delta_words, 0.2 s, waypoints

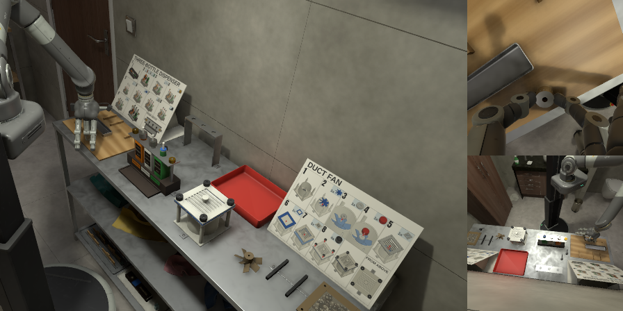R -524 943 1389, 0 100 0, 14 0 -99, 26, tips 0 -26 176, 30 121 160, 0 23 178, -30 120 161. Base. Camera 978, 7 57 82, 99 -13 0

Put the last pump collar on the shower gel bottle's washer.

R up 8 tipaway 0 close 15t500512496i500492506m500479492r500492506 B500500500
